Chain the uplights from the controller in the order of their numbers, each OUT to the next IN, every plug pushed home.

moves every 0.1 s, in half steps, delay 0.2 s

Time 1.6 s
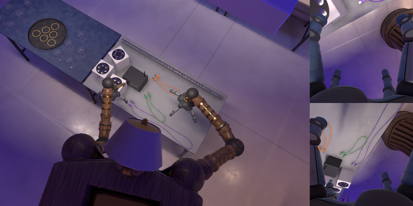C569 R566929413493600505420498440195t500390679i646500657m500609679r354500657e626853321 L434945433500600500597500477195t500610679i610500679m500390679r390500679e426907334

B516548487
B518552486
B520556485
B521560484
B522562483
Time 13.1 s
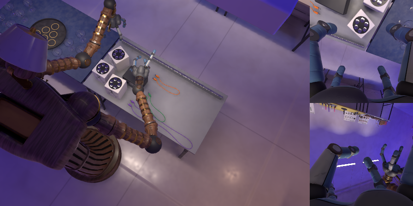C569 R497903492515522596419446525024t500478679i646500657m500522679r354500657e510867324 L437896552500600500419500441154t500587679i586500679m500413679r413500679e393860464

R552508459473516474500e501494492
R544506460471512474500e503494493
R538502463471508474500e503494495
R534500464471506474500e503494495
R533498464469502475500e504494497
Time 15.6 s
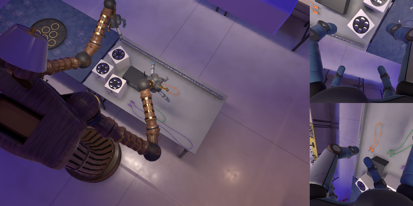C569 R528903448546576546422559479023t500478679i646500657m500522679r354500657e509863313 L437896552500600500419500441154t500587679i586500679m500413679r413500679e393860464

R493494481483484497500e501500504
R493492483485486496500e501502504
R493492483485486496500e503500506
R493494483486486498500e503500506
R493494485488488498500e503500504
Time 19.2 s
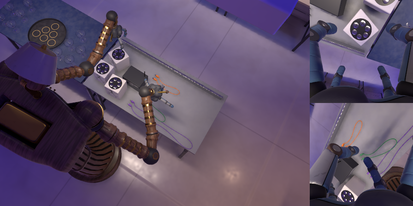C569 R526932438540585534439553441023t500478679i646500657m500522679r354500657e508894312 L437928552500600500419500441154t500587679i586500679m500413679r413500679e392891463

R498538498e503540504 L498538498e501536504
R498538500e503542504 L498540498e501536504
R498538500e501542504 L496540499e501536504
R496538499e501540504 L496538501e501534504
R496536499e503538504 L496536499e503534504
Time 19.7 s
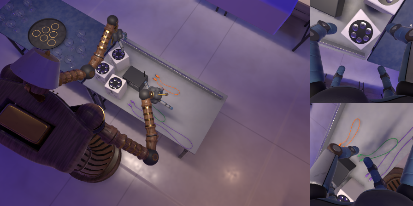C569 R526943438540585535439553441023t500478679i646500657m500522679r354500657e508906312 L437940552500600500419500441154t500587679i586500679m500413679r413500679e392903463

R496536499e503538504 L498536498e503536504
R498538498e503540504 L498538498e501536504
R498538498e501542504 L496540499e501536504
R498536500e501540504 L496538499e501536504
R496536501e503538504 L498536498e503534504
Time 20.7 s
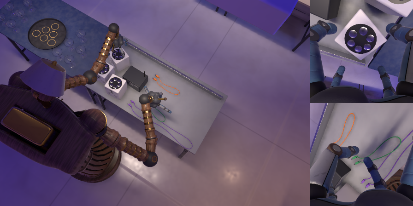C569 R526965438540585535439553441023t500478679i646500657m500522679r354500657e508928312 L437962552500600500419500441154t500587679i586500679m500413679r413500679e392925464

R498530500e503540506 L498530498e503534504
R496522499e505530505 L496522499e503526504
R496514499e505518503 L496514499e503516504
Re503508504
hold
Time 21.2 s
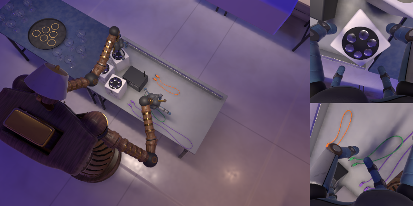C569 R526973438540585535439553441023t500478679i646500657m500522679r354500657e508937313 L437969552500600500419500441154t500587679i586500679m500413679r413500679e393934464

hold
hold
L498516500t500499500i499500500m500501500r501500500
L500532500502500500500
L500536500
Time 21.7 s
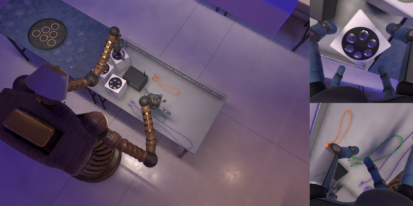C569 R526973438540585534439553441023t500478679i646500657m500522679r354500657e508937313 L437971552500600500419500441153t500587679i586500679m500414679r413500679e393934464

L500534498
L498532498
L498530498
L498528500
L496524499
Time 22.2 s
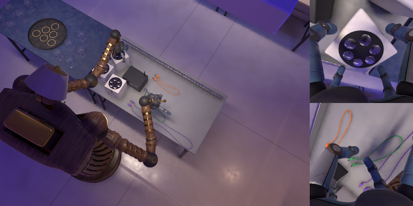C569 R526973438540585534439553441023t500478679i646500657m500522679r354500657e508937313 L438980552500600500419500442152t500586679i586500679m500414679r414500679e391937462

L496514499
hold
hold
Lt500498500i497500500m500503500r503500500
Lt500492500i491500500m500509500r509500500
Lt500489500i488500500m500512500r512500500
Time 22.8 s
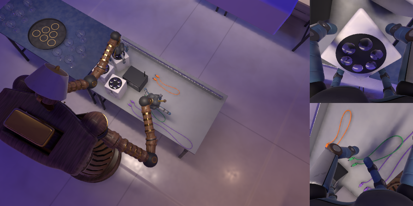C569 R526973438540585534439553441023t500478679i646500657m500522679r354500657e508937313 L437984552500600500419500441151t500586679i585500679m500415679r414500679e390939462

Lt500490500i495500500m500505500r505500500
Lt500505500i501500500r505500500
Lt500494500i482500499m500517499r516500499
Lt500480499i463500495m500536495r534500495
Lt500468496i449500489m500550489r548500489
Lm500548489r548499489
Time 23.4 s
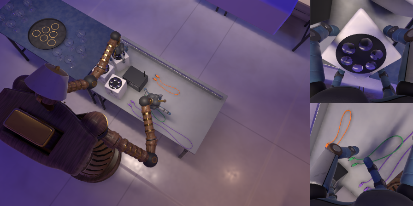C569 R526973438540585534439553441023t500478679i646500657m500522679r354500657e508937313 L438984552500600500419500442135t500579679i579500679m500424679r424500679e390938462

Lm500547489
Lt500472496i453499490m500546490r546499490
Lm500545490r545499490
Lt500473497i454499491m500544491r544499491
L498496498500502500500t500474497i455499492m500543491r543499491
L496486503500506500500i456499492
L497478507500512498500i456500492m501542491
L499476518500524498500
L503476530500536500500m502543491r543498491
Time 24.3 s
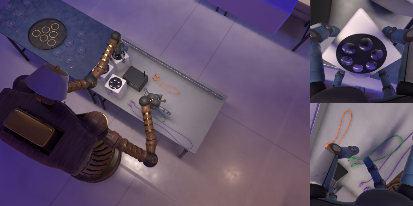C569 R526974438540585534439553441023t500478679i646500657m500522679r354500657e508937313 L438984552500600500418500443133t500578679i577499679m498425679r425502679e390939462

L506478536502542498500t500472497i455499491
L508480537501544496500t500469496i453498490m501542490r545496490
L512482536501538496500
L513484530501528496500t500467496i452496490m501542489r546495490
L511490516503512493500
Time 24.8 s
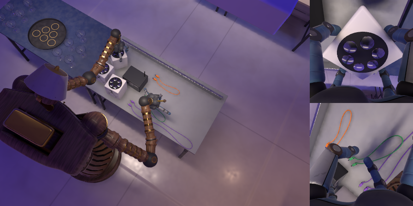C569 R526973438540585535439553441023t500478679i646500657m500522679r354500657e508937313 L437983559498600499404498471133t500582679i578504679m500429679r425505679e388932471

L510498509503500491500t500474498i463496494m500531493r535496494
L509498507503498491500t500491500i487498500m499511499r512499499
L509498507t500499500i500499500m499499500r499500500
Lt500499500i500497500m499497500r498499500
Lt500498500i501496500m499495500r498497500
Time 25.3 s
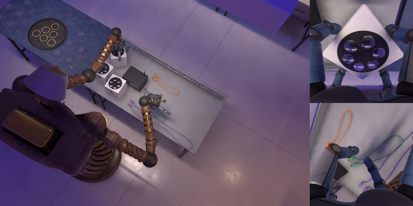C569 R526973438540585535439553441023t500478679i646500657m500522679r354500657e508937313 L437984561498600500403498476135t500586678i580508679m501432679r425507679e388932472

Lt500495501i501497500m500495500r497498500
R498498498 Lt500495501i504497500m500492500r493499500
L504492501500502500500t500493502i506495500m500487500r491497500
L502494502t500490503i505495501r493496501
Lt500488503i501497500r496496500
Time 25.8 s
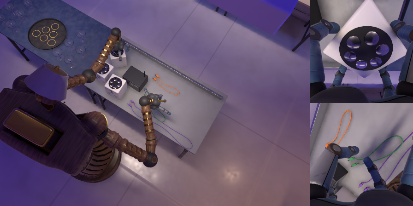C569 R526973438540585534439553441023t500478679i646500657m500522679r354500657e508937313 L438984561500600500403501476152t500596677i584504679m500424679r420505679e388932471

Lt500486503
Lt500486502
L504494501t500488502i502499500m500496500r497499500
L504482501t500495502i509499500m500490500r491499500
L504468501t500503502i514500500m500485500r486500500
L502454502t500511501i517500500m500483499r483500500
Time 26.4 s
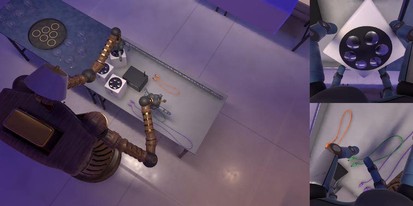C569 R526973438540585534439553441023t500478679i646500657m500522679r354500657e508937313 L438984561500600500403500476161t500594679i587500679m500413679r413500679e388932472

L502452500t500510501i516500500m500484500r484500500
L498460498e513474506
L496470499t500505499
L498482498
hold
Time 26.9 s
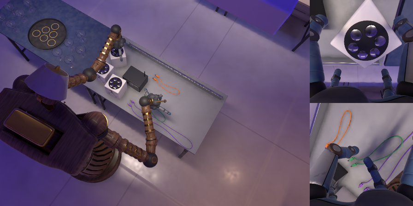C569 R526974438540585534439553441023t500478679i646500657m500522679r354500657e508937312 L439973561500600500403500477195t500607680i610500679m500390679r390500679e390928472

hold
hold
L501480492500508500500
L507460483500518500500
L517450467500538500500
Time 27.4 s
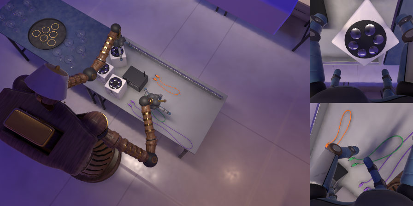C569 R526974438540585534439553441023t500478679i646500657m500522679r354500657e508937313 L439971561500600500402500479195t500610679i610500679m500390679r390500679e390928472

L526452451500556500500e519494483
L533466442500568500500e540490459
L536480435500574500500e551486441
L539488433500576500500e550486437
L537490433500578502500e543486442
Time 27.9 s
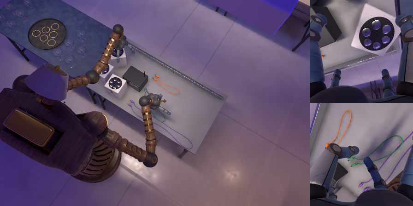C569 R526973438540585534439553441023t500478679i646500657m500522679r354500657e508937313 L448961548501600500406501533195t500610679i610500679m500390679r390500679e398927463

L537494433500578502500e535490445
L537494433500576502500e531490446
L535490433500576502500e531486446
L533482434500578500500e533480444
L532484428500578500500e531482440
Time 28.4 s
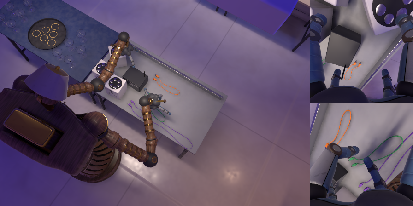C569 R526973438540585534439553441023t500478679i646500657m500522679r354500657e508937313 L459959530500600500454500589195t500610679i610500679m500390679r390500679e409926446

L531488422500578502500e526486437
L531502418500578502500e518498438
L531520420500574502500e507512446
L530548434500562502500
L529566453500550500500e473546496
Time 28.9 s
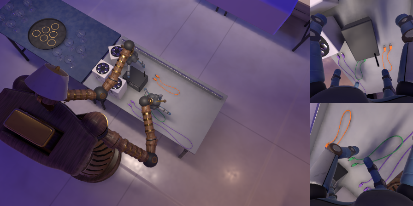C569 R526974438540585534439553441023t500478679i646500657m500522679r354500657e508937313 L470959509500600500527500596195t500610679i610500679m500390679r390500679e414926428

L521584478498536498500e462552525
L515596504498522498500e466540538
L508582513498510498500e477526530
L501556508e486514514
L498526502
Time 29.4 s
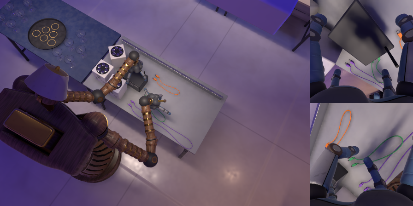C569 R526974438540585534439553441023t500478679i646500657m500522679r354500657e509937313 L476981505499600500555501583195t500609679i610500679m500390679r390500679e406937432

L498508498
hold
hold
hold
hold
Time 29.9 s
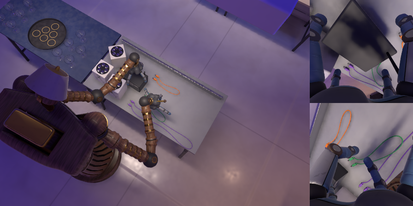C569 R526973438540585534439553441023t500478679i646500657m500522679r354500657e508937313 L476985505500600500555500584195t500609679i610500679m500390679r390500679e405938432

hold
L496496501
hold
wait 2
L497516496
L497532496502502500500
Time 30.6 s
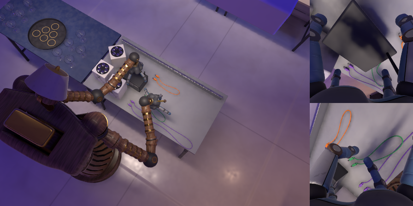C569 R526973438540585534439553441023t500478679i646500657m500522679r354500657e508937313 L476985505500600500555500584195t500609679i610500679m500390679r390500679e405938432

L497536496
L498530498
L498530498
L498528498
L498516498
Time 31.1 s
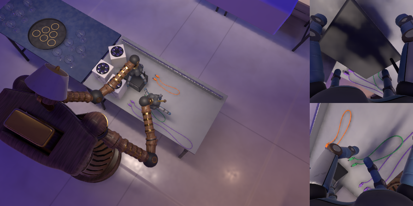C569 R526973438540585534439553441023t500478679i646500657m500522679r354500657e508937313 L476994505500600500556500583195t500609679i610500679m500390679r390500679e403941432

hold
hold
Lt500497500i497500500m500503500r503500500
Lt500492500i491500500m500509500r508500500
Lt500488500i489500500m500511500r511500500
Lt500490499i489500499m500510499r511500499
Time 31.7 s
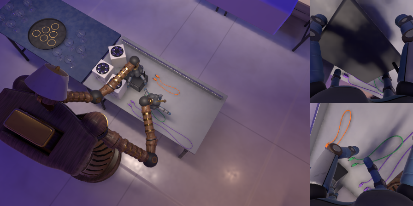C569 R526973438540585534439553441023t500478679i646500657m500522679r354500657e508937313 L477996505500600501556500583192t500606679i606500679m500394680r394500679e403942432

Lt500493500i503500500m500509499r498500500
Lt500495500i503500501m500510499
Lt500495500m500511500
Lt500494500m500512500
Lt500494500m500512500
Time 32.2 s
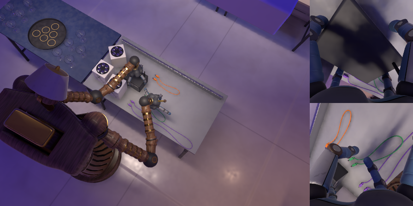C569 R526973438540585534439553441023t500478679i646500657m500522679r354500657e508937313 L477996505500600501556500583162t500592679i607500679m500411679r395500679e403942432

Lt500495500m500512500
Lt500496500m500505500
Lt500497500m499500500
Lt500497500
Lt500497500
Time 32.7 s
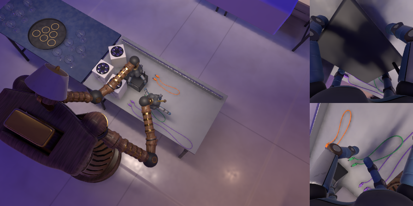C569 R526973438540585534439553441023t500478679i646500657m500522679r354500657e508937313 L477996505500600500556500583144t500585679i606500679m500422679r395500679e402942432

Lt500496500
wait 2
Lt500499500
Lt500499500
hold
Lt500499500
Lt500503501i488500503m500511500r511500503
Lt500491500i469500505m500529497r530500505
Lt500477498i450500504m500545491r549500503
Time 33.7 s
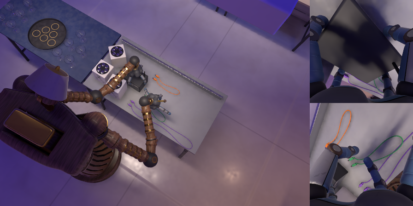C569 R526973438540585534439553441023t500478679i646500657m500522679r354500657e508937313 L477996505500600501556500583139t500580679i605500679m500422679r397500680e403942432

Lt500474497i446499502m500548489r553499501
L498498502
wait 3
L501488504498496500500
L505480505498490500500
L514480510500476498500
